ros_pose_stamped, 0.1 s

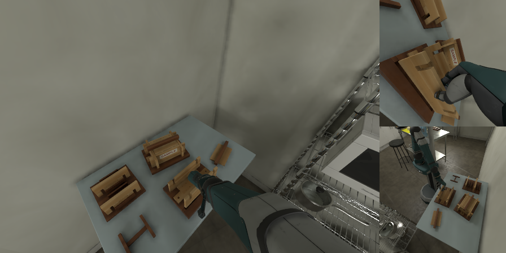R 162 522 975, 41 11 -91, -35 93 -5, 7, tips 15 35 125, 21 56 125, 4 56 125. Base. Head 65 41. Camera -24 250 1609, 32 68 -66, 90 -43 0
pose: {position: {x: 0.1615, y: 0.5225, z: 0.9752}, orientation: {x: -0.181, y: 0.959, z: 0.016, w: 0.216}}
gripper: {position: 0.0066}
thumb: {thumb_x: 0.0146, thumb_y: 0.0345, thumb_z: 0.1247}
index: {index_x: 0.0208, index_y: 0.0564, index_z: 0.1254}
middle: {middle_x: 0.0037, middle_y: 0.0560, middle_z: 0.1248}
base: {forward: 0.0000, left: 0.0000, turn_left: 0.000}
head: {pan: 1.130, tilt: 0.721}

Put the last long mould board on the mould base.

pose: {position: {x: 0.1616, y: 0.5218, z: 0.9698}, orientation: {x: -0.180, y: 0.959, z: 0.016, w: 0.216}}
gripper: {position: 0.0000}
thumb: {thumb_x: 0.0142, thumb_y: 0.0515, thumb_z: 0.1187}
index: {index_x: 0.0204, index_y: 0.0457, index_z: 0.1215}
middle: {middle_x: 0.0043, middle_y: 0.0481, middle_z: 0.1208}
base: {forward: 0.0002, left: 0.0000, turn_left: 0.000}
